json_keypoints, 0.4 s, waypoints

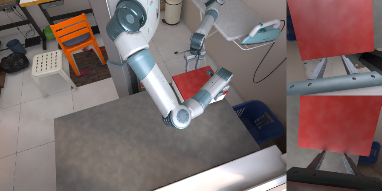R 529 -126 97, -1 4 -100, 79 61 2, 71. L 372 94 95, 4 -1 -100, -79 -61 -3, 61. Base. Camera 383 -759 1048, -24 48 -85, 94 34 -7
{"right": {"points": [530.4, -130.7, 216.6, 493.7, -153.6, 95.8, 565.3, -98.1, 97.5]}, "left": {"points": [367.1, 95.9, 214.5, 340.3, 69.6, 93.7, 404.0, 119.0, 95.7]}, "base": [0.0, 0.0, 0.000]}

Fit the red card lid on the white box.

{"right": {"points": [533.8, -130.3, 216.2, 495.3, -154.0, 96.1, 566.9, -98.5, 96.4]}, "left": {"points": [367.6, 100.8, 215.8, 339.3, 72.9, 95.6, 403.0, 122.3, 96.1]}, "base": [0.1, 0.1, 0.000]}
